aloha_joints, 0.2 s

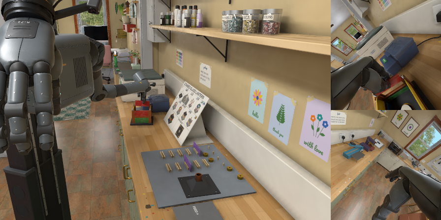R joints 62 114 -44 97 -100 91 -117, 479 -500 530, -1 0 -100, 50 -87 0, 96, tips 17 -13 122, 29 106 123, 6 107 125, -18 107 121. L joints -24 29 57 76 0 -64 58, 28 832 129, -4 8 -100, 38 -92 -9, 0, tips 16 -40 124, 24 -53 125, 6 -54 124, -14 -43 56. Torso joints 848. Base. Camera 740 -762 660, -31 89 -32, 94 33 0
[-0.417, 0.510, 0.989, 1.322, 0.008, -1.114, 1.021, 0.00, 0.016, -0.040, 0.124, 0.024, -0.053, 0.125, 0.006, -0.054, 0.124, -0.014, -0.043, 0.056, 1.081, 1.987, -0.762, 1.699, -1.750, 1.585, -2.047, 1.00, 0.017, -0.013, 0.122, 0.029, 0.106, 0.123, 0.006, 0.107, 0.125, -0.018, 0.107, 0.121, 0.848, 0.000, 0.000, 0.000]

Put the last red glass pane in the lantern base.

[-0.415, 0.508, 0.989, 1.319, 0.008, -1.106, 1.024, 0.00, 0.021, -0.063, 0.114, 0.023, -0.037, 0.118, 0.006, -0.045, 0.120, -0.013, -0.043, 0.057, 1.081, 1.986, -0.762, 1.698, -1.751, 1.586, -2.047, 1.00, 0.017, -0.013, 0.122, 0.029, 0.106, 0.124, 0.006, 0.107, 0.125, -0.018, 0.107, 0.121, 0.848, 0.000, 0.000, 0.000]
